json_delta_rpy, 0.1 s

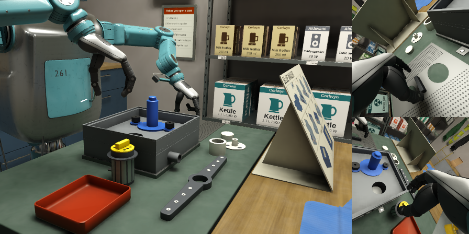R 456 -161 214, 0 0 -100, 86 51 0, 49, tips 15 15 125, 24 79 125, 6 79 125. L 451 290 49, 0 0 -100, -100 -1 0, 45, tips 15 -6 125, 16 -88 126, 6 -43 78. Base. Camera 932 -725 348, -45 85 -26, 88 47 3

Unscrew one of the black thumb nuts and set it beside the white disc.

{"left": {"grip": 0.85, "thumb": {"thumb_x": -0.1, "thumb_y": 5.6, "thumb_z": -1.7}, "index": {"index_x": 1.5, "index_y": -5.1, "index_z": -1.6}, "middle": {"middle_x": -0.3, "middle_y": -29.7, "middle_z": 16.5}}}
